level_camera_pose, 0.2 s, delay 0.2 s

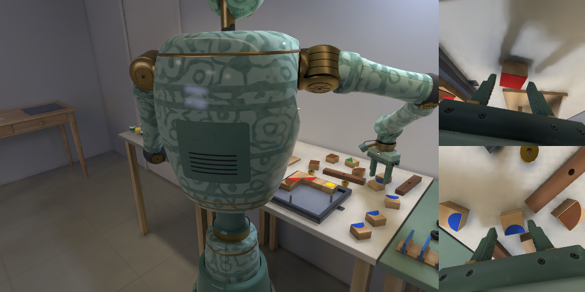R 608 577 1012, 0 100 0, -28 0 96, 58. L 114 591 1112, 43 88 23, -45 -1 89, 58. Base. Camera 628, -2 38 92, 100 4 0
R652644503500600500472500596058 L528648528543588523455499589058 B500500500

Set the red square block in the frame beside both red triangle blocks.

L528650528543588522455499589036
